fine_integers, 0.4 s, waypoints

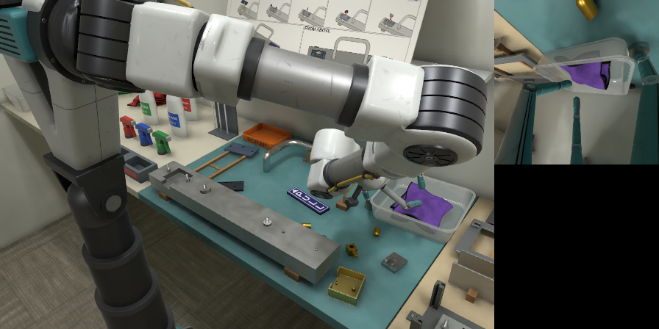R 577 -419 79, 65 -43 -62, 68 70 22, 100, tips 0 -18 199, 110 56 188, -25 14 200. Base. Camera -242 -655 672, 61 59 -52, 66 -75 -8
57714,-41914,7851,9571,20358,-1593,10001,0,-1782,19949,10951,5584,18769,-2466,1421,19955,0,0,0

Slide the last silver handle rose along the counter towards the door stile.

57676,-42275,7533,9453,20321,-1860,11193,0,-1803,19954,12041,7647,17249,-2546,1416,19945,-5,-2,-1
